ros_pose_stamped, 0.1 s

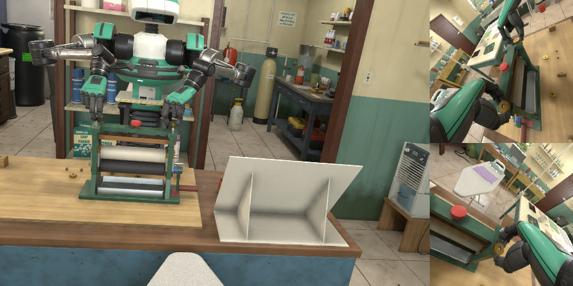R 546 -131 280, 1 0 -100, 100 -7 1, 22, tips 13 28 124, 23 65 125, 7 63 125, -10 43 56, -22 41 51. L 547 121 280, 0 1 -100, -61 80 0, 22, tips 16 -26 124, 24 -64 125, 6 -62 125, -10 -43 56, -22 -41 51. Base. Camera 1789 89 630, -94 14 -31, 11 99 12
right_pose: {position: {x: 0.5456, y: -0.1310, z: 0.2799}, orientation: {x: 0.732, y: 0.681, z: 0.004, w: 0.002}}
right_gripper: {position: 0.0217}
right_thumb: {thumb_x: 0.0134, thumb_y: 0.0277, thumb_z: 0.1241}
right_index: {index_x: 0.0234, index_y: 0.0653, index_z: 0.1250}
right_middle: {middle_x: 0.0066, middle_y: 0.0635, middle_z: 0.1252}
right_ring: {ring_x: -0.0100, ring_y: 0.0431, ring_z: 0.0558}
right_little: {little_x: -0.0218, little_y: 0.0414, little_z: 0.0508}
left_pose: {position: {x: 0.5466, y: 0.1215, z: 0.2803}, orientation: {x: -0.319, y: 0.948, z: 0.004, w: 0.003}}
left_gripper: {position: 0.0216}
left_thumb: {thumb_x: 0.0162, thumb_y: -0.0264, thumb_z: 0.1243}
left_index: {index_x: 0.0241, index_y: -0.0641, index_z: 0.1253}
left_middle: {middle_x: 0.0064, middle_y: -0.0620, middle_z: 0.1253}
left_ring: {ring_x: -0.0100, ring_y: -0.0429, ring_z: 0.0559}
left_little: {little_x: -0.0217, little_y: -0.0415, little_z: 0.0509}
base: {forward: 0.0000, left: 0.0000, turn_left: 0.000}

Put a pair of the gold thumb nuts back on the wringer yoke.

right_pose: {position: {x: 0.5463, y: -0.1300, z: 0.2804}, orientation: {x: 0.854, y: 0.520, z: 0.003, w: 0.005}}
right_gripper: {position: 0.0067}
right_thumb: {thumb_x: 0.0149, thumb_y: 0.0327, thumb_z: 0.1231}
right_index: {index_x: 0.0234, index_y: 0.0633, index_z: 0.1250}
right_middle: {middle_x: 0.0065, middle_y: 0.0623, middle_z: 0.1249}
right_ring: {ring_x: -0.0100, ring_y: 0.0415, ring_z: 0.0630}
right_little: {little_x: -0.0213, little_y: 0.0400, little_z: 0.0557}
left_pose: {position: {x: 0.5476, y: 0.1205, z: 0.2809}, orientation: {x: -0.125, y: 0.992, z: -0.002, w: 0.001}}
left_gripper: {position: 0.0193}
left_thumb: {thumb_x: 0.0152, thumb_y: -0.0270, thumb_z: 0.1234}
left_index: {index_x: 0.0232, index_y: -0.0636, index_z: 0.1243}
left_middle: {middle_x: 0.0065, middle_y: -0.0636, middle_z: 0.1245}
left_ring: {ring_x: -0.0101, ring_y: -0.0432, ring_z: 0.0557}
left_little: {little_x: -0.0210, little_y: -0.0406, little_z: 0.0516}
base: {forward: 0.0000, left: 0.0001, turn_left: 0.000}
